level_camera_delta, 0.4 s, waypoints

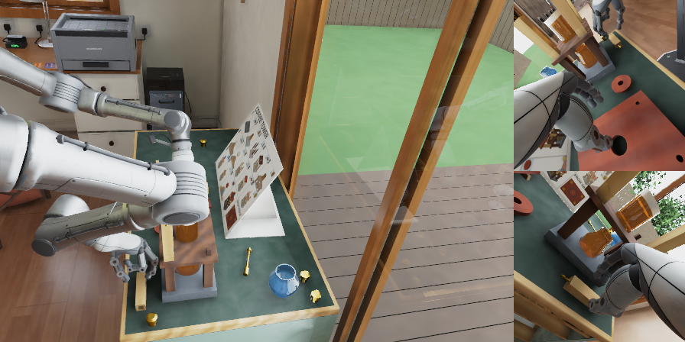R -238 805 660, 20 95 -22, 96 -15 22, 39, tips 14 23 134, 25 78 136, 7 78 135, -11 44 71. L -177 801 984, 1 100 0, -31 0 95, 65, tips 12 -10 134, 26 -91 136, 6 -91 135, -11 -44 71. Base. Camera 866, 5 57 82, 100 -9 0

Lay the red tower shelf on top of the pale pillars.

R502510500500500500492t501505500i500495500m500495500r499500499 L500500500500500500501t500500500i500500500m500500500r500500500 B500500500
